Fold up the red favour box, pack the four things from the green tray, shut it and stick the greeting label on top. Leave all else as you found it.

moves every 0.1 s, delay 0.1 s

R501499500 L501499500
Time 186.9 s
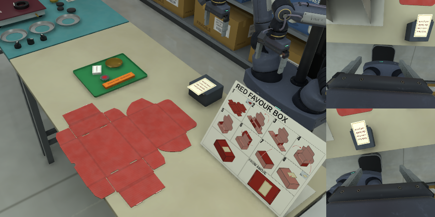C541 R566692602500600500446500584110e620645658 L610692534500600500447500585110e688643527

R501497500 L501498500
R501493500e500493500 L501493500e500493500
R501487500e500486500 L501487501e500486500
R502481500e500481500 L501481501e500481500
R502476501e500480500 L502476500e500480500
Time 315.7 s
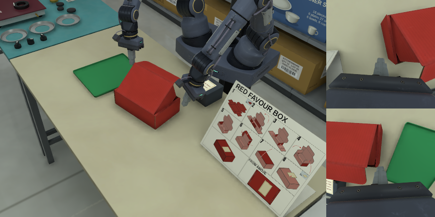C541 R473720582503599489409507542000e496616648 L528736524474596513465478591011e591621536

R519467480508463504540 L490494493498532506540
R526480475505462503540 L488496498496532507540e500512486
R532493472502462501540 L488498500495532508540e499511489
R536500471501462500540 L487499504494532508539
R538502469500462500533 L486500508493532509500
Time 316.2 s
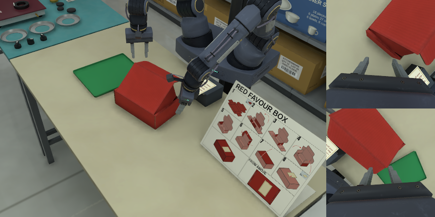C541 R486708569500600500404500473059e495618639 L521734521474594524527484595083e592628528

R538502470499463500500 L486501509492531509500
R536502472499464500500 L487501509492529509500
R522501483500478500500 L492500506495517506500
L497500503498506502500
R500499501499500500500
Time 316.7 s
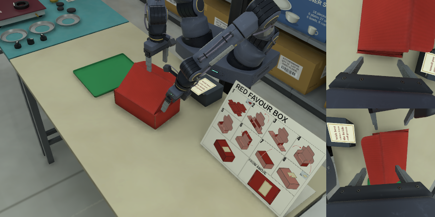C541 R502709556500600501433501426085e495621628 L515734525472593525568500574100e591631526

hold
hold
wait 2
R500500501
R499500501
hold
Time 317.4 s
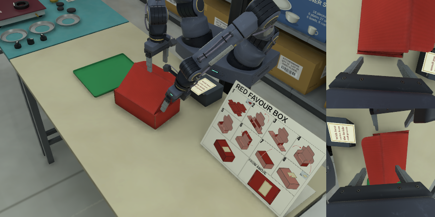C541 R501709556500600500432500426085e495621629 L515734525473593525568500574100e591631526

hold
hold
R501516502505500495490 L498507504
R500532501509500492500 L495514507
R498533499504500496500 L495517506
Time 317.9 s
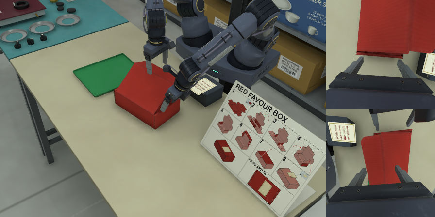C541 R501716556506600507432509427085e492626624 L514738526473593525568500574100e589633525

R498522499496500504500 L498514503
R497516498491500509500 L501508503
R494514494489500510500 L501502502
R491513490
R490512489
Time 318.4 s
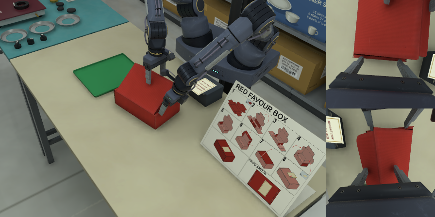C541 R498726553496600496432494427076e492626622 L513741527472593525568500574099e587635524

R491511490500500500500
R493510493
R497510497496500504500
R501511501491500509534
R504511505487500512500e514486503
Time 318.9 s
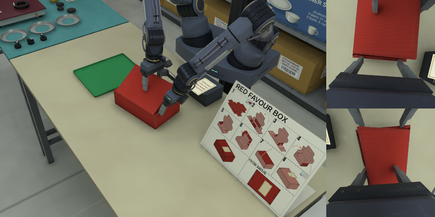C541 R496733550490599491433487427076e493628619 L513741527472593525567500574100e587635524

R506510507488500510500
R508508509497500501500
R509507510507500493500
R509507511511500490500
R509507510510500491500
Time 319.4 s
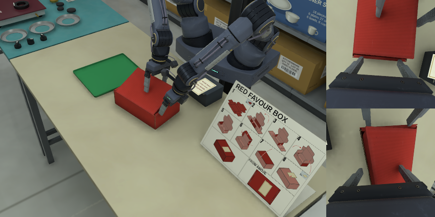C541 R500737555491599490433486427110e493628619 L513741527472593525568500574100e587635524

R506508508507500494500
R504510506505500496500
R503509504503500497500
R502507503
R501504502
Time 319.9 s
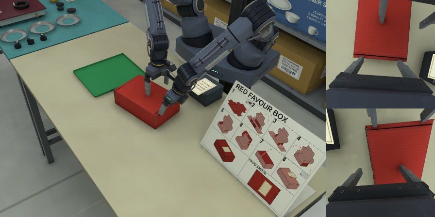C541 R501741556497600496432495427110e490631617 L513741527472593525568500574100e587635524

R501502502
hold
hold
R505480503501504495500 L502482502
R509462503501509489460 L504463504498500498460
R515466503500514483460 L511460512491500493460
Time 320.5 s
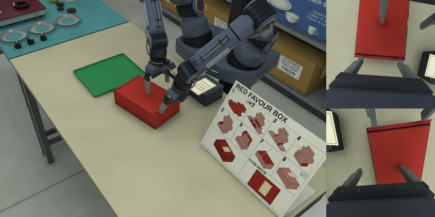C541 R503733557504600497427501431110e489629622 L514733527473593524568500574100e590630527

R519481503500518477460 L520470519486500487460
R519491503499521474460 L524479522483500483500
R520494502499522474460 L524485521482500483460
R520495502499522474460 L516491513488500489460
R520495501499521474460 L507497505496500496460
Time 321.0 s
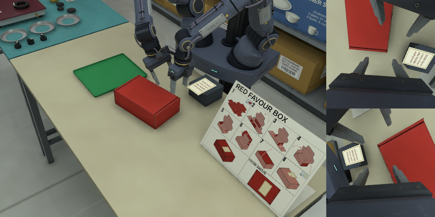C541 R513727558545588485415537462067e480634633 L524723537497600498568504573054e587616547

R519496500499521475500 L502500500500500499460
R519496500499521474500 L501500500500500500460
R518495500499521474500
R518495500499522474500
R516495500499521475500
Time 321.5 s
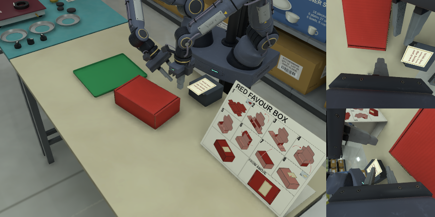C541 R523725557570558459434575493030e468647645 L525723537497600497568504573000e587616548

R515495500499521474500
R515495500499521474500
R514495500499521475500
R513496500499521475500
R512496500499520476500
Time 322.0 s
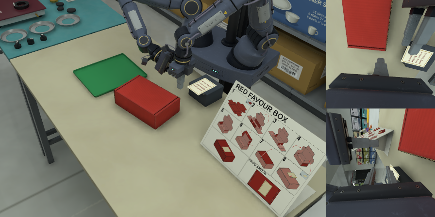C541 R530723557568523430478597510030e459678663 L525723537497600498568504573000e587616548

R507496500499512486500
L502500500
hold
R501500500500500500500
hold
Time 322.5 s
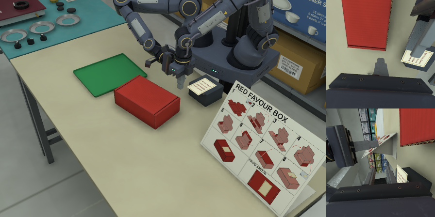C541 R531722557562514423491599511030e459692668 L525723537497600497568504573000e587616547

R501502500
R503515497498500498500
R505528494495501496500
R505534493494501496500
R507533495494501496500
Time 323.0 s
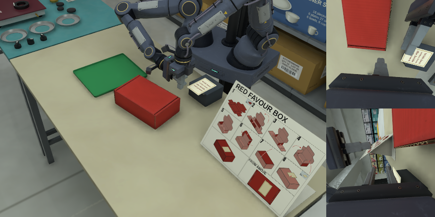C541 R533732554562506421496600505030e462709668 L525723537497600497568504573000e587616548

R514528502496501497500
R520522509498501498500
R518512511499500499500
R513503509
R508500506
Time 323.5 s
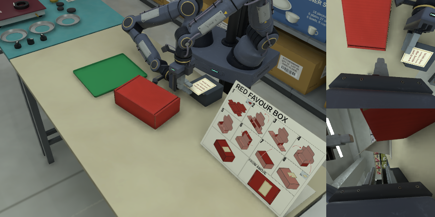C541 R540742558561500421500600500030e469724672 L525723537497600497568504573000e587616548

hold
hold
R501499500500500500470
hold
hold
hold
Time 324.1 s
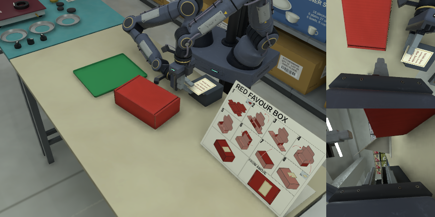C541 R541742558561500421500600500019e469724672 L525723537497600497568504573000e587616547

hold
hold
hold
hold
hold
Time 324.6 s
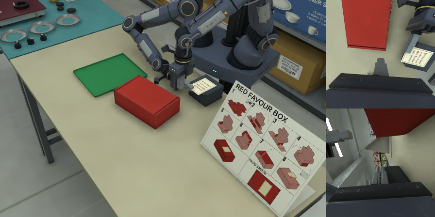C541 R541742558561500421500600500000e469724672 L525723537497600497568504573000e587616547

hold
hold
R501500500
hold
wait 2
R501493500497500504500
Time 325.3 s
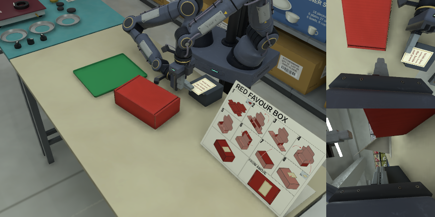C541 R541742558561500421500600500000e469724672 L525723537497600497568504573000e587616547

R501483500493500508500
R502466501491500512500
R502452502490500514500
R491449503491499511500
R476455503494499506500
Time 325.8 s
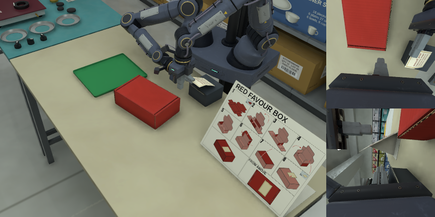C541 R541725559561500421481597486000e465713672 L525723537497600497568504573000e587616547

R459468503495498505500
R446481503494497506500
R441489500492497507500
R440493497490496510500 L499499502
R443498491487495513500 L491499509
